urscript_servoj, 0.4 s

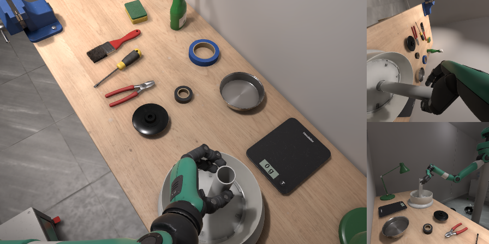R joints 36 44 75 51 -86 -117, 801 -315 236, 74 -21 -64, 27 96 -1, 44, tips 21 26 154, 30 90 155, 5 90 155. Camera 612 -419 837, 30 38 -87, 82 -58 3
servoj([0.6355, 0.7596, 1.3148, 0.8937, -1.5046, -2.0365])
rq_move(161)
set_thumb([0.021, 0.026, 0.154])
set_index([0.030, 0.090, 0.155])
set_middle([0.005, 0.090, 0.155])

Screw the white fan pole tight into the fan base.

servoj([0.6788, 0.9753, 0.8922, 1.0476, -1.7105, -2.4099])
rq_move(177)
set_thumb([0.021, 0.027, 0.154])
set_index([0.030, 0.083, 0.155])
set_middle([0.005, 0.082, 0.155])
